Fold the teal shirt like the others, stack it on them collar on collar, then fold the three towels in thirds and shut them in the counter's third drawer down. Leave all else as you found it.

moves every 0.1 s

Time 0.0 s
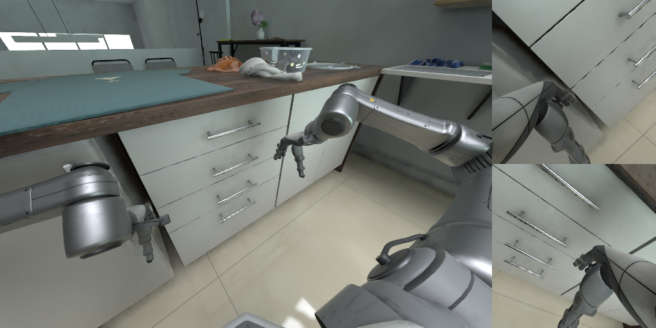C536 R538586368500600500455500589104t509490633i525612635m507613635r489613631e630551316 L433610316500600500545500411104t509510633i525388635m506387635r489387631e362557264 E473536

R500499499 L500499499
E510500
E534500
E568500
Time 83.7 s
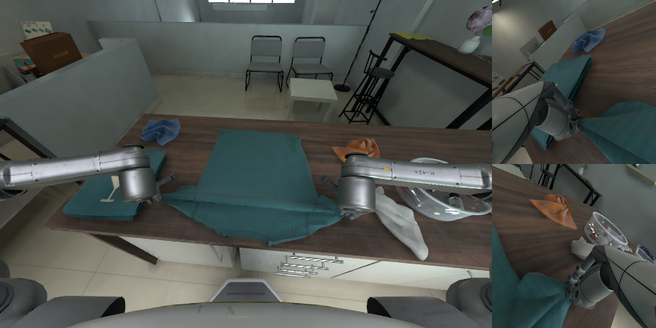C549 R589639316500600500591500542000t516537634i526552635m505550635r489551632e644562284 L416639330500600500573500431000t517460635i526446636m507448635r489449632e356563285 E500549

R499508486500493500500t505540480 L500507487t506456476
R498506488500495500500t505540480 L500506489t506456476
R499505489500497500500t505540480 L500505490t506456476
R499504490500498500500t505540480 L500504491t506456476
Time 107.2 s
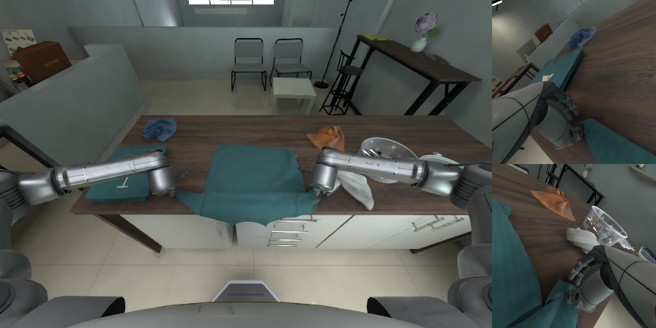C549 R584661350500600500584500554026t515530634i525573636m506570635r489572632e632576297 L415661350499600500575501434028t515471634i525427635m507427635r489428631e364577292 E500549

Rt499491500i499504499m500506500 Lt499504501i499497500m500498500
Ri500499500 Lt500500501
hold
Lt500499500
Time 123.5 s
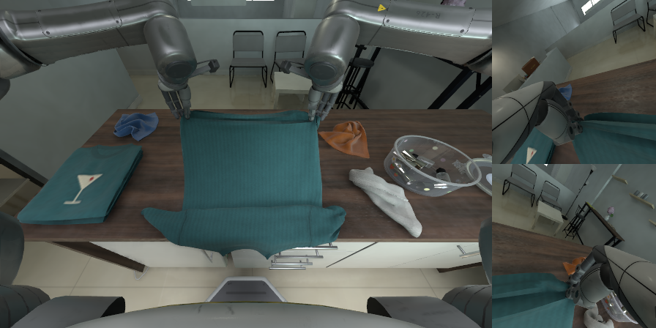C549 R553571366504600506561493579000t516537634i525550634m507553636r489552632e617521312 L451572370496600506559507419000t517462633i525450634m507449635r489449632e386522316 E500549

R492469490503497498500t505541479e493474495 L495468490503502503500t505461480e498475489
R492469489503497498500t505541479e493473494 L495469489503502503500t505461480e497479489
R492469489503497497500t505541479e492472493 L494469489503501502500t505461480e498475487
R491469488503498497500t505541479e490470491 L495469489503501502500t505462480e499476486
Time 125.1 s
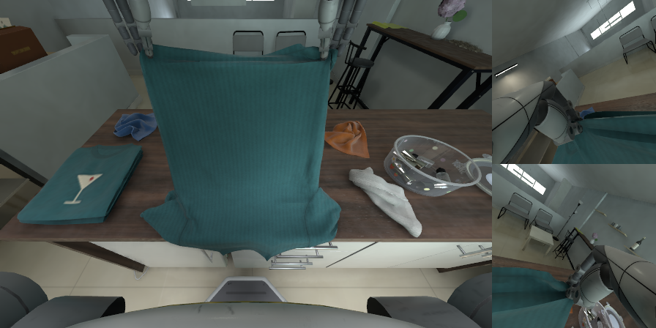C549 R545527359517595524554470579000t516537634i525550634m507553636r489552632e604482296 L444527362484595525553530421000t517462633i525450634m507449635r489449632e386490296 E500549

Rt505541479 Lt505462480
Rt505541479 Lt505462480
Rt505541479 Lt505462480
Rt505541479 Lt505462480
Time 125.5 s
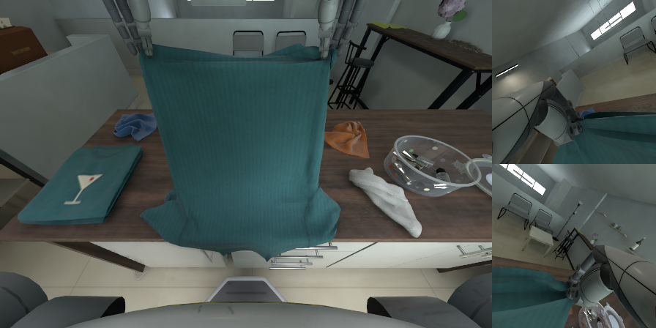C549 R545527359517595524554470579000t516537634i525550634m507553636r489552632e604481296 L444527362483595525553530421000t517462633i525450634m507449635r489449632e386490296 E500549

Rt505541479 Lt505462480
Rt505541479 Lt505462480
Rt505541479 L500499499t505462480
Rt505541479 Lt505462480
Rt505541479 Lt505462480
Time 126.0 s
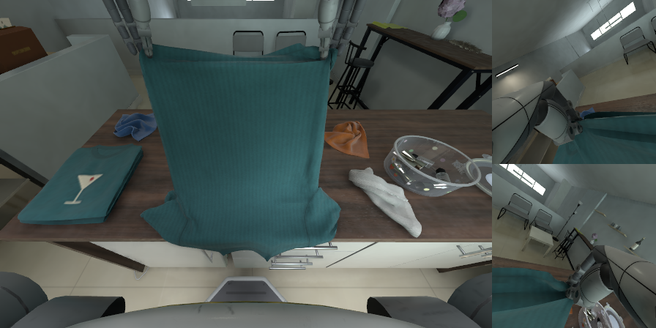C549 R545527359517595525554470579000t516537634i525550634m507553636r489552632e604481296 L444527362483595525553530421000t517462633i525450634m507449635r489449632e386490296 E500549

R500500499t505541479 Lt505462480
Rt505541479 Lt505462480
Rt505541479 Lt505462480
Rt505541479 Lt505462480
Rt505541479 Lt505462480
Rt505541479 Lt505462480
Rt505541479 Lt505462480
R501501502t505541479 L500502502t505462480
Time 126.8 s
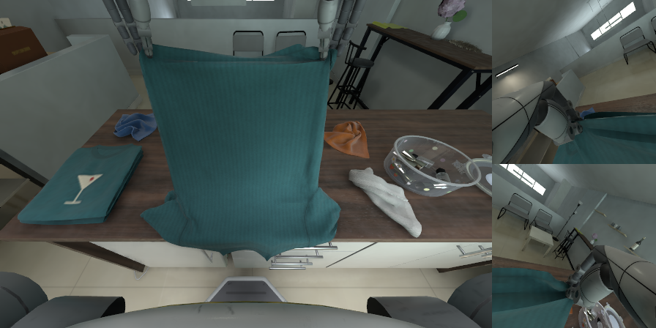C549 R545527359517595524554470579000t516537634i525550634m507553636r489552632e604481296 L444527362483595525553530421000t517462633i525450634m507449635r489449632e386490296 E500549

R500509514500499500500t505541479 L499509514500501500500t505462480
R499517525500497500500t505541479 L498517525500502500500t505462480
R498521530500497500500t505541479 L497521530500503500500t505462480
R498521531500497500500t505541479 L497521530500503500500t505462480
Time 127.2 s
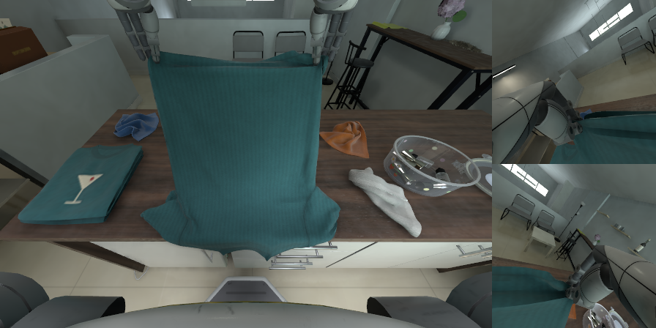C549 R545532367517595525552470580000t516537634i525550634m507553636r489552632e603485301 L443532370484595525552530420000t517462633i525450634m507449635r489449632e386494300 E500549

R498520529501497500500t505541479 L497520529500502500500t505462480
R498520527501497501500t505541479 L497520528500502500500t505462480
R498520528501497501500t505541479 L497520528501503500500t505462480
R498520529501497500500t505541479 L497520529501503500500t505462480
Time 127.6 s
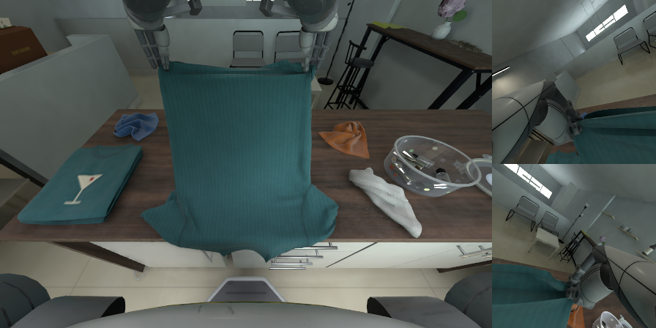C549 R543542381515596525549471582000t516537634i525550634m507553636r489552632e600491307 L442542384485596525549529418000t517462633i525450634m507449635r489449632e387499305 E500549

R499520530501497500500t505541479 L497520530501503500500t505462480
R498521529501497501500t505541479 L498521529501503500500t505462480
R499524525501497501500t505541479 L499524524501503500500t505462480
R500528521501497500500t505541479 L499527521502502500500t505462480
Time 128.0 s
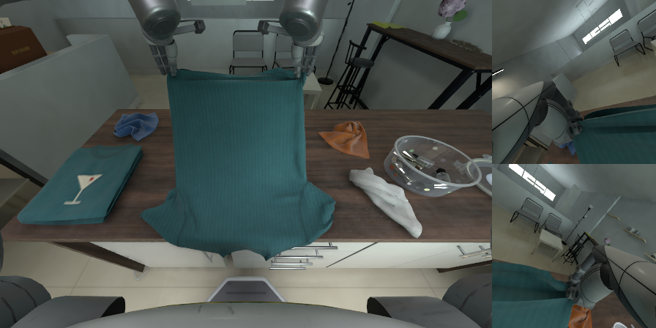C549 R543552393514596526546471584000t516537634i525550634m507553636r489552632e598497313 L441552396486596525545529416000t517462633i525450634m507449635r489449632e389505310 E500549

R500529519502497499500t505541479 L499529520502502500500t505462480
R499528519t505541479e492516513 L499528520502503501500t505462480
R499529520502498500500t505541479e491516513 L498528520t505462480
R499528520502497500500t505541479 L499529519502502500500t505462480
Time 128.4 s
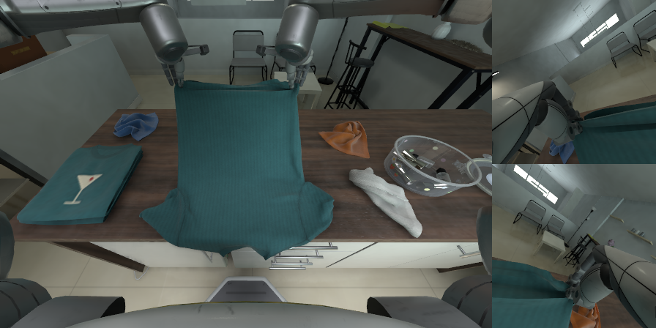C549 R542564403514595528543469585000t516537634i525550634m507553636r489552632e595503318 L441564405485595527542531415000t517462633i525450634m507449635r489449632e391512315 E500549

R499528520502497500500t505541479 L499528520502503500500t505462480
R500528520502498500500t505541479 L499528520502503501500t505462480
R500529520502498500500t505541479 L499528520501502501500t505462480
R500529519501497499500t505541479 L499529519501502500500t505462480
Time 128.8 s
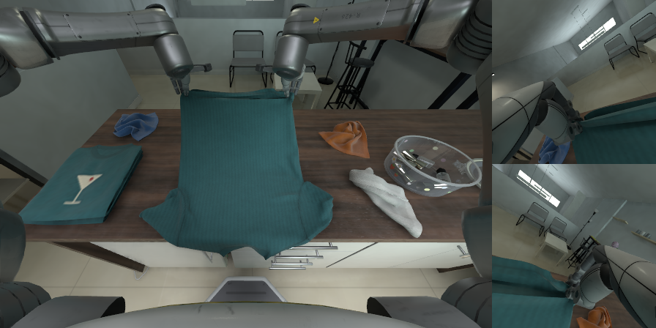C549 R542577412514594530540467586000t516537634i525550634m507553636r489552632e592511323 L440577414486595529539532414000t517462633i525450634m507449635r489449632e393519319 E500549

R499529520501497499500t505541479 L499528519502503500500t505462480
R499527519502498500500t505541479 L499527518502503501500t505462480
R500525515503498500500t505541479 L499524515502502501500t505462480
R501522512t505541479 L500521512503501501500t505462480
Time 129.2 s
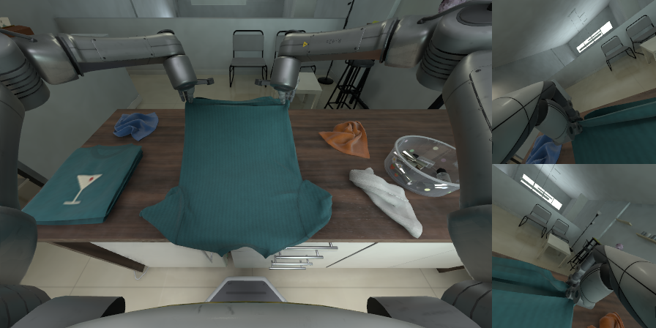C549 R542589420514594532536465586000t516537634i525550634m507553636r489552632e589519327 L440589422486594531536534413000t517462633i525450634m507449635r489449632e396527323 E500549

R500520511503499499500t505541479 L500520511503501501500t505462480
R501520511503499499500t505541479 L500520511503501501500t505462480
R500520511503498499500t505541479 L500521511503501501500t505462481
R501521511t505541479 L500520511t505462481
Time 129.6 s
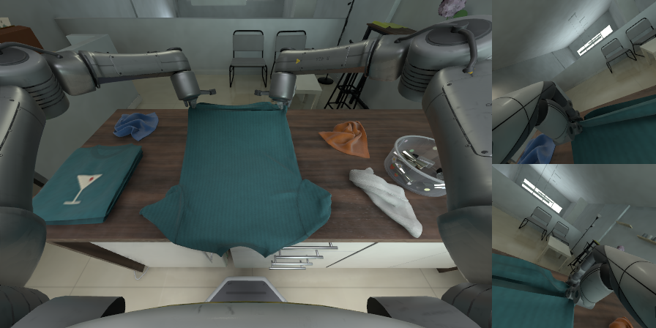C549 R542597425514593535535463586000t516537634i525550634m507553636r489552632e585526330 L440597427485593534535537414000t517462633i525450634m507449635r489449632e399533326 E500549

R500521511502499499500t505541479 L501520511502501500500t505462481
R500521510503499499500t505541479 L500520511503502501500t505462481
R500520510503499500500t505541479 L500520510503502501500t505462481
R501520511503499500500t505541479 L500520510503501501500t505462481
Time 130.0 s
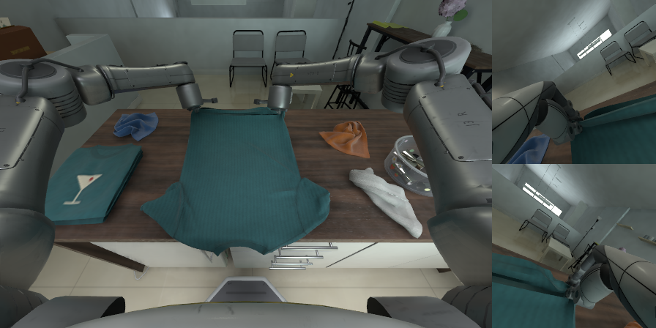C549 R542607431515591538533460585000t516537634i525550634m507553636r489552632e582533332 L440607433485591538532541414000t517462633i525450634m507449635r489449632e402539328 E500549

R500520511503498499500t505541479 L501520511503501501500t505462481
R500520511503498499500t505541479 L500520511503501501500t505462481
R501516512503499499500t505541479 L500517512503502501500t505462481
R501513513503499499500t505541479 L500513513503502501500t505462481
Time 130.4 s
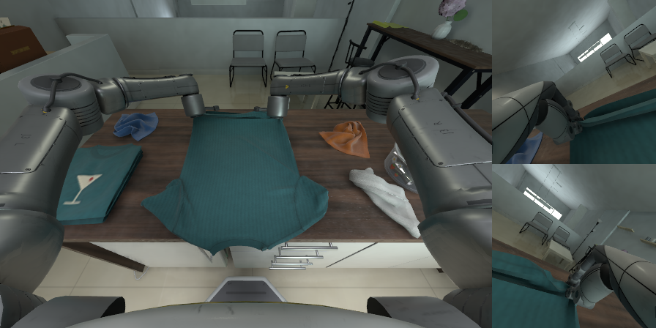C549 R542615436515590541531456584000t516537634i525550634m507553636r489552632e578540334 L440616439485590541530544415000t517461633i525450634m507449635r489449632e407546330 E500549

R500512513504498499500t505541479 L500512514504502501500t505462481
R500512513504498499500t505541479 L500511514504501501500t505462481
R501513513504498499500t505541479 L500512514504501501500t505462481
R501512514504498499500t505541479 L500512514504502501500t505462481
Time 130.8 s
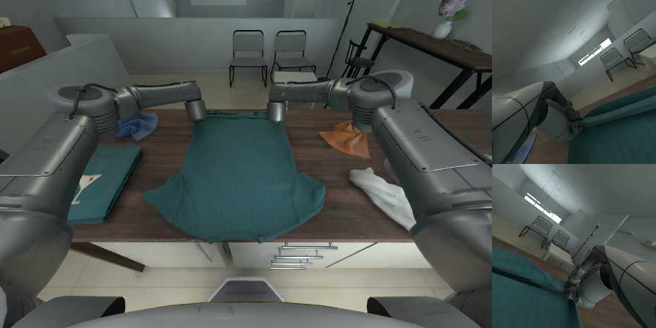C549 R542621443515588546528452583000t516537634i525550634m507553636r489552632e573547335 L440621445485588546528548417000t517461633i525450634m507449635r489449632e412552332 E500549

R500512513504498499500t505541479 L500512514504502501500t505462481
R500510511503499499500t505541479 L500511512503501501500t505462480
R501505506502499499500t505541479 L501506506502501501500t505462480
Rt505541479 Lt505462480
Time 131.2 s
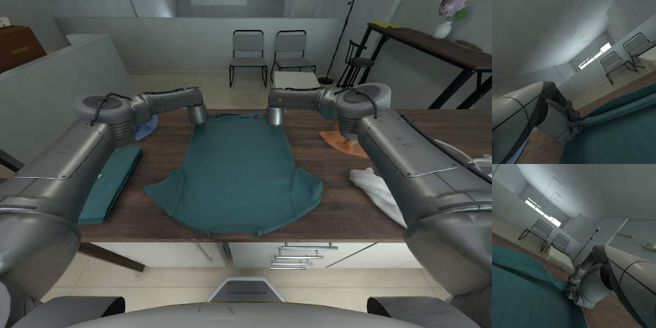C549 R541626448515586549525449582000t516537634i525550634m507553636r489552632e568553336 L440626451484586549525552418000t517461633i525450634m507448635r489449632e418557333 E500549

R501498498t505541479 Lt505462480
Rt505541479 Lt505462480
Rt505541479 Lt505462480
Rt505541479 Lt505462480
Rt505541479 Lt505462480
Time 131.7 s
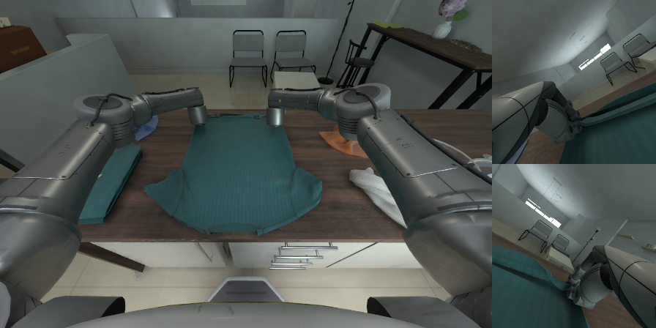C549 R542626448515585550525448582000t516537634i525550634m507553636r489552632e568553336 L440626451484585550525552418000t517461633i525450634m507448635r489449632e418557334 E500549

Rt505541479 Lt505462480
Rt505541479 Lt505462480
Rt505541479 Lt505462480
Rt505541479 Lt505462480
Rt505541479 Lt505462480
Rt505541479 Lt505462480
Rt505541479 Lt505462480
Rt505541479 L501496498t505462480
Rt505541479 L505489499t505462480
Rt505541479 L509483499t505462480
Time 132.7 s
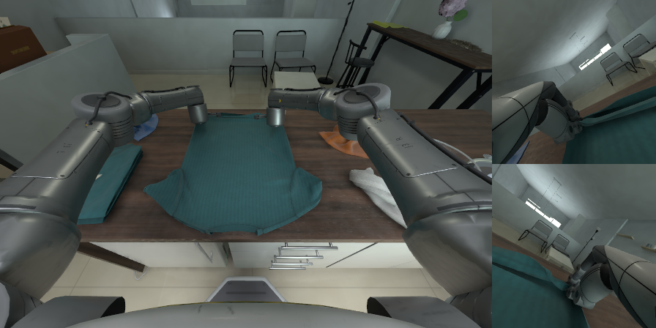C549 R542626448515585550525448582000t516537634i525550634m507553636r489552632e568553336 L441623451484585550525552418000t517461633i525450634m507448635r489449632e418556334 E500549

Rt505541479 L511480499501500500500t505462480
Rt505541479 L512481498t505462480
Rt505541479 L517484499t505462480
Rt505541479 L522488499t505462480
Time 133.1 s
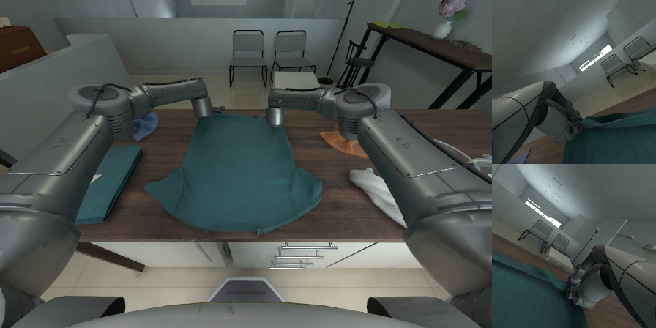C549 R542625448516585550525448582000t516537634i525550634m507553636r489552632e568553336 L447616451485585550525553419000t517461633i525450634m507448635r489449632e420552334 E500549

Rt505541479 L525490498t505462480
Rt505541479 L524490498t505462480
Rt505541479 L521495498t505462480
Rt505541479 L518500499t505462480
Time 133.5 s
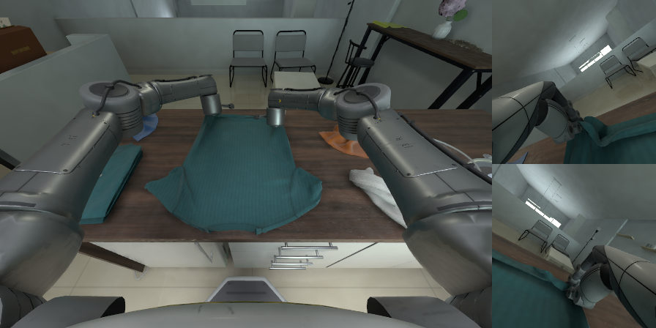C549 R542626448515585550525448582000t516537634i525550634m507553636r489552632e568553336 L456614451484585550525553419000t517461633i525450634m507448635r489449632e425551336 E500549

Rt505541479 L518502499t505462480e523503503
Rt505541479 L518502498t505462480e525499503
Rt505541479 L518501498t505462480
Rt505541479 L517502498t505462480
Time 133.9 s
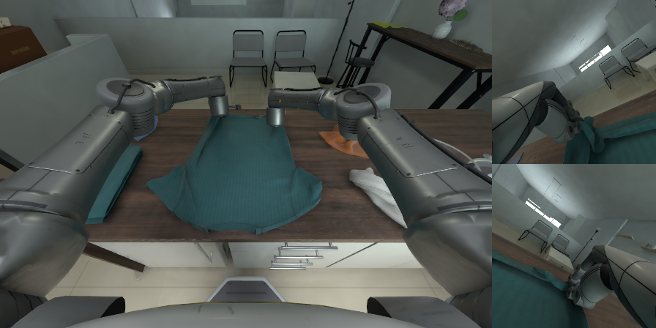C549 R542625448515585550525448582000t516537634i525550634m507553636r489552632e568553336 L464615451485585550525553419000t517461633i525450634m507448635r489449632e433550336 E500549

Rt505541479 L517507498t505463480e524510501
Rt505541479 L516511497t505463480e528508501
Rt505541479 L516511497t505462480e526510500
Rt505541479 L516512497t505463481
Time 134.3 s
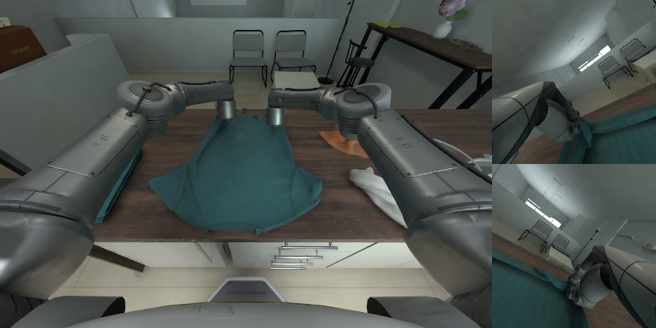C549 R542625448515585550525448582000t516537634i525550634m507553636r489552632e568553336 L470619451484585550525553419000t517460633i525450634m507448635r489449632e441552337 E500549

Rt505541479 L513518497t505463480
Rt505541479 L509518498t505463480e526519497
Rt505541479 L504510498t505463480
Rt505541479 Lt505463481
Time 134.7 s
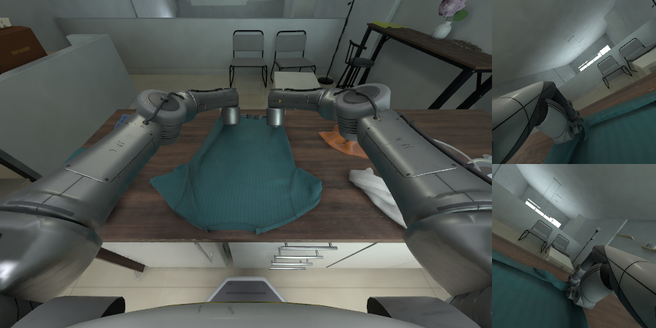C549 R542626448515585550525448582000t516537634i525550634m507553636r489552632e568553336 L474626451484585550525553419000t517460633i525450634m507448635r489449632e448557336 E500549

Rt505541479 Lt505463481
Rt505541479 Lt505463481
Rt505541479 Lt505463481
Rt505541479 Lt505463481
Rt505541479 Lt505463481
Rt505541479 Lt505463480
Rt505541479 Lt505463480
Rt505541479 Lt505463481
Rt505541479 Lt505463481
Rt505541479 Lt505463481
Rt505541479 Lt505463480
Rt505541479 Lt505463480
Rt505541479 Lt505463480
Rt505541479 Lt505463481
Rt505541479 Lt505463481
Rt505541479 Lt505463480
Rt505541479 Lt505463480
Rt505541479 Lt505463480
Rt505541479 Lt505463481
Rt505541479 Lt505463481
Rt505541479 Lt505463480
Rt505541479 Lt505463480
Rt505541479 Lt505463480
Rt505541479 Lt505463481
Rt505541479 Lt505463481
Rt505541479 Lt505463480
Rt505541479 Lt505463480
Rt505541479 Lt505463480
Rt505541479 Lt505463481
Rt505541479 Lt505463481
Rt505541479 Lt505463480
Rt505541479 Lt505463480
Rt505541479 Lt505463480
Rt505541479 Lt505463481
Rt505541479 Lt505463481
Rt505541479 Lt505463480
Rt505541479 Lt505463480
Rt505541479 Lt505463480
Rt505541479 Lt505463481
Rt505541479 Lt505463481
Rt505541479 Lt505463480
Rt505541479 Lt505463480
Rt505541479 Lt505463480
Rt505541479 Lt505463481
Rt505541479 Lt505463481
Rt505541479 Lt505463480
Rt505541479 Lt505463480
Rt505541479 Lt505463480
Rt505541479 Lt505463481
Rt505541479 Lt505463481
Rt505541479 Lt505463480
Rt505541479 Lt505463480
Rt505541479 Lt505463480
Rt505541479 Lt505463481
Rt505541479 Lt505463481
Rt505541479 Lt505463480
Rt505541479 Lt505463480
Rt505541479 Lt505463480
Rt505541479 Lt505463481
Rt505541479 Lt505463481
Rt505541479 Lt505463480
Rt505541479 Lt504464481
Rt505541479 Lt503469485i495516491m499509494r500497500
Rt505541479 Lt500488495i499498499m500495498r500492500
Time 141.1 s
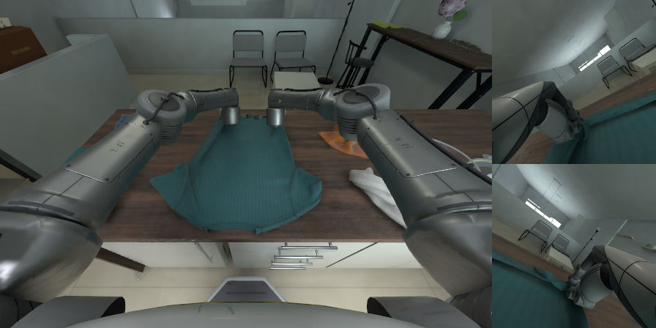C549 R542626448515585550525448582000t516537634i525550634m507553636r489552632e568553336 L474626451484585550525553419000t517459633i525449634m507447635r489448631e449557336 E500549

Rt505541479 Lt498509501i501482502m500484500r500481500
Rt505541479 Lt497516501i501479501m499481500r500477501
Rt505541479 Lt496521502i499478499m499481500r500485500
Rt505541479 Lt497520502i499487499m500489500r500492500
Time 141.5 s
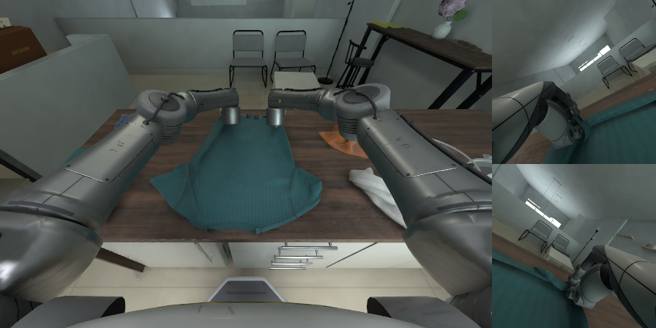C549 R541626448515585550525448582000t516537634i525550634m507553636r489552632e568553336 L474625451484585550525553419025t516466632i525425635m506426635r489425632e449557336 E500549

Rt505541479 Lt497519502i500495500m500496500r500497499
Rt505541479 Lt497518502
Rt505541479 Lt497518502
Rt505541479 Lt497518502i500501500
Rt505541479 Lt497518502
Rt505541479 Lt497519502
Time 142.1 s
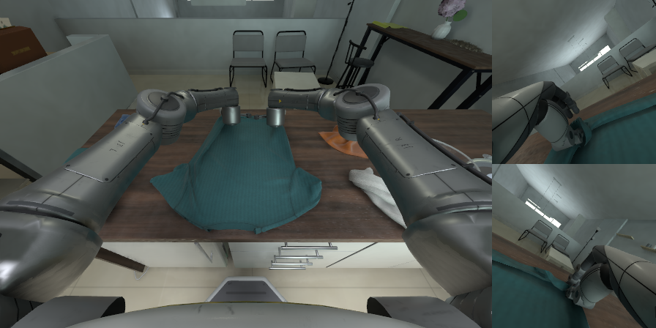C549 R542626448515585550525448582000t516537634i525550634m507553636r489552632e568553336 L474625451484585550525553419032t515472633i525424635m506424635r489423631e449556337 E500549

Rt505541479
Rt505541479 Lt497518502
Rt505541479
Rt505541479 Lt497519501i500498500m500498500r500498500
Rt505541479 L499501495499500500500t497520501
Rt505541479 L499494492497500499500t496521501
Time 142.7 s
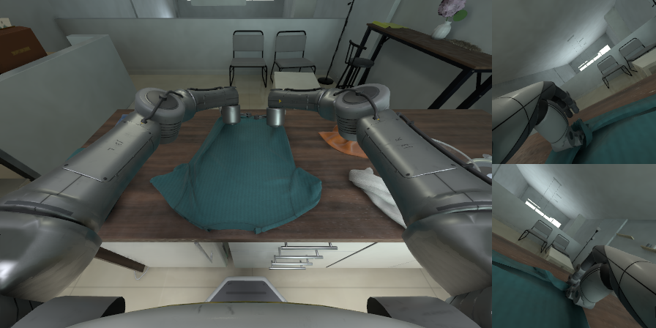C549 R541626448515585550525448582000t516537634i525550634m507553636r489552632e568553336 L474624451484585550525552419036t515474633i525422635m506422635r489422631e448556337 E500549

Rt505541479 L499488490496500499500
Rt505541479 L499485490496500499500
Rt505541479 L492482485496500498500t499506500
Rt505541479 L481477478495499498500t501495500
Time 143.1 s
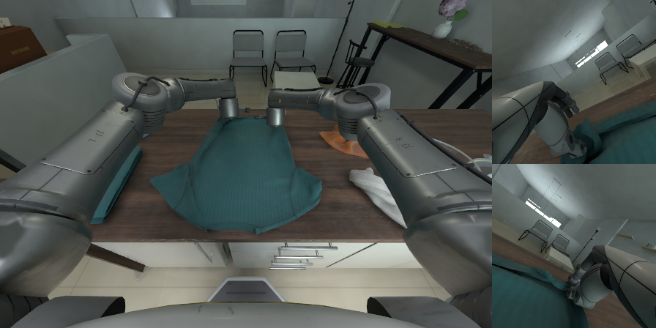C549 R541626448515585550525448582000t516537634i525550634m507553636r489552632e568553336 L472618445486589544527546416054t512492634i525422635m506422635r489421631e440548337 E500549

Rt505541479 L473474473494497498500t502487500
Rt505541479 L471475472493497497500t502487500
Rt505541479 L471476472493497497500t502491500
Rt505541479 L471475473493497498500
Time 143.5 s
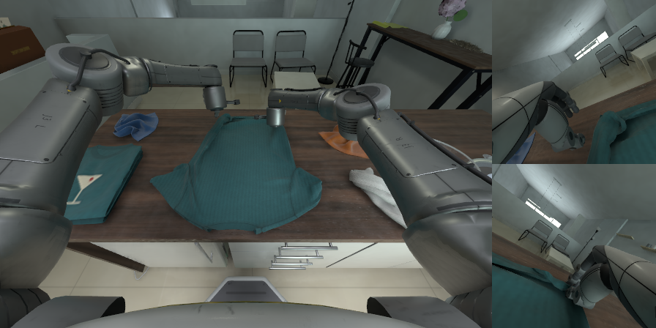C549 R542626448515585550525448582000t516537634i525550634m507553636r489552632e568553336 L462609435488592537531539413041t514479634i525422635m506422635r489421631e423535334 E500549

Rt505541479 L472475473492497498500
Rt505541479 L472475472492497498500
Rt505541479 L471476472493498498500
Rt505541479 L471475473493497498500
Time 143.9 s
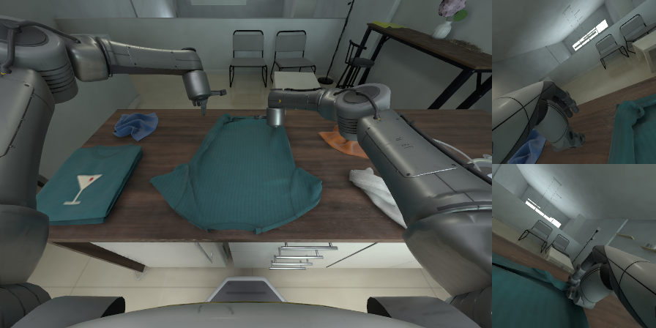C549 R542626448515585550525448582000t516537634i525550634m507553636r489552632e568553336 L449599422490596527536529411040t514478634i525422635m506422635r489421631e408525328 E500549

Rt505541479 L474482470493496497500
Rt505541479 L478492466495494497500
Rt505541479 L480499463496492497500
Rt505541479 L481501462496491498500
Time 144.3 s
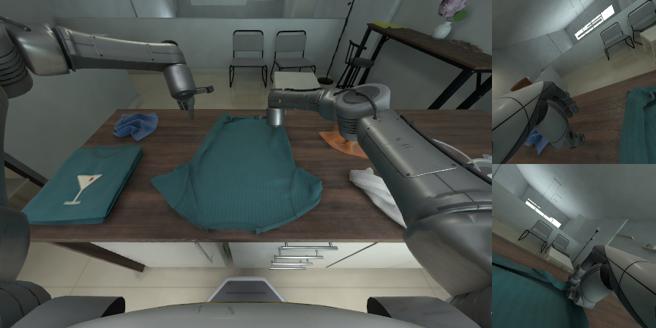C549 R542626448515585550525448582000t516537634i525550634m507553636r489552632e568553336 L440596408492598520545521413040t514478634i525422635m506422635r489421631e397519321 E500549

Rt505541479 L481501462495491498500
Rt505541479 L481502463495491498500
Rt505541479 L481502463496491498500
Rt505541479 L481502462496491497500
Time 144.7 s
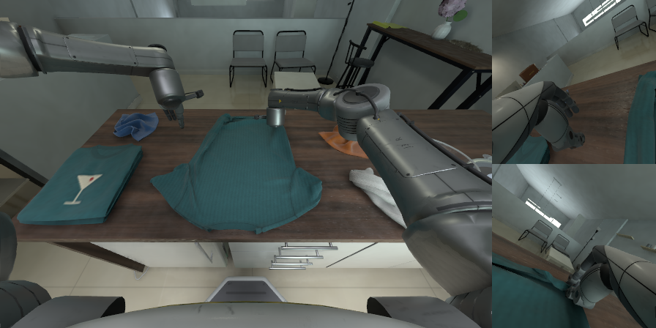C549 R542626448515585550525448582000t516537634i525550634m507553636r489552632e568553336 L433597395493599514555516418040t514478634i525422635m506422635r489421631e388517315 E500549

Rt505541479 L481501462496491497500
Rt505541479 L480501462496491498500e484495484
Rt505541479 L480502462495491498500
Rt505541479 L481502462495491498500
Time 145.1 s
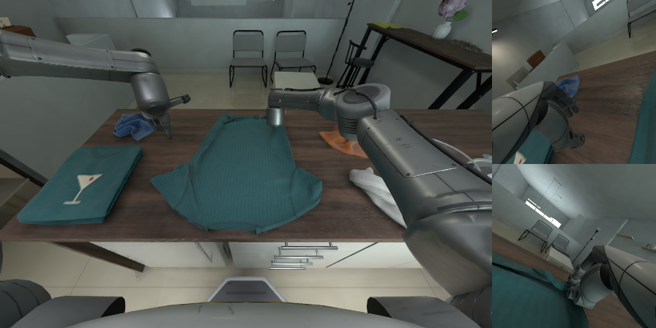C549 R542625448515585550525448582000t516537634i525550634m507553636r489552632e568553336 L423598377496600507567508426040t514478634i525422635m506422635r489421631e380514307 E500549

Rt505541479 L481502463496492498500
Rt505541479 L481502463496492497500
Rt505541479 L481501462496491497500
Rt505541479 L481501462496491498500
